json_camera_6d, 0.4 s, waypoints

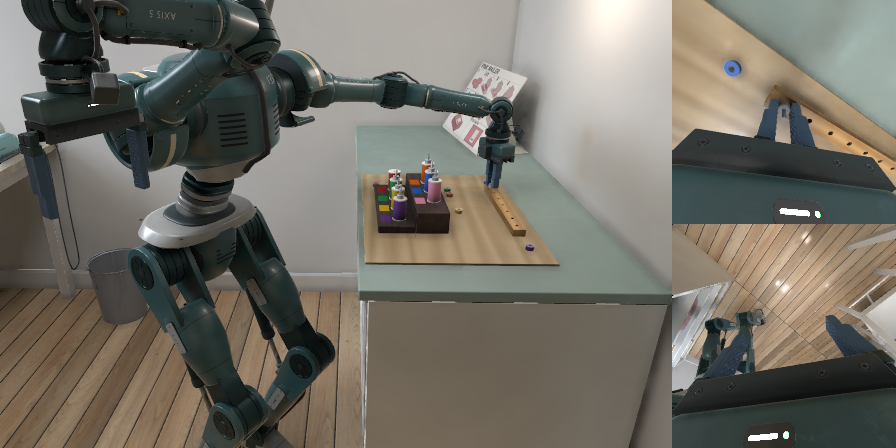R -283 -38 661, 0 92 40, -59 33 -74, 110. L 446 -119 1583, 0 92 40, 32 38 -87, 17. Base. Camera 568, 0 -92 -40
{"right": {"position": [-0.283, -0.038, 0.661], "rotation": [0.810, 0.233, -0.538, -0.586, 0.327, -0.741], "gripper": 0.110}, "left": {"position": [0.446, -0.119, 1.583], "rotation": [0.949, -0.126, 0.289, 0.315, 0.378, -0.870], "gripper": 0.017}, "base": [0.000, 0.000, 0.000]}

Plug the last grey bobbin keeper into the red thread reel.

{"right": {"position": [-0.283, -0.038, 0.661], "rotation": [0.810, 0.233, -0.538, -0.586, 0.327, -0.741], "gripper": 0.110}, "left": {"position": [0.446, -0.128, 1.579], "rotation": [0.949, -0.127, 0.289, 0.316, 0.377, -0.871], "gripper": 0.011}, "base": [0.000, 0.000, 0.000]}
